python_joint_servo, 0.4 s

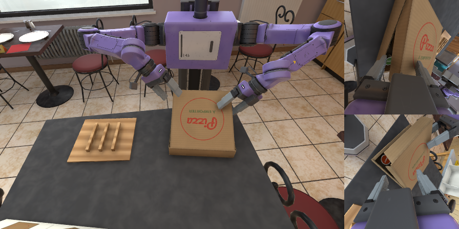R joints 105 66 88 121 -43 -72 -80, 445 -115 1004, 12 61 -78, 42 68 60, 80. L joints 117 61 65 116 -37 -62 75, 461 114 954, 4 -61 -79, 26 -76 60, 80. Torso joints 673. Base. Camera 988 -57 1455, -69 -7 -72, -8 100 -3
right.servo_j([1.827, 1.153, 1.534, 2.119, -0.748, -1.259, -1.399])
right.gripper.move(0.080)
left.servo_j([2.045, 1.061, 1.127, 2.026, -0.641, -1.090, 1.301])
left.gripper.move(0.080)
torso.move(0.673)
base.move(0.000, 0.000, 0.000)

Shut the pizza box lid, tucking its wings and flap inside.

right.servo_j([2.187, 0.934, 1.470, 2.363, -0.853, -1.443, -0.234])
left.servo_j([2.014, 1.054, 1.134, 2.038, -0.736, -1.155, 1.252])
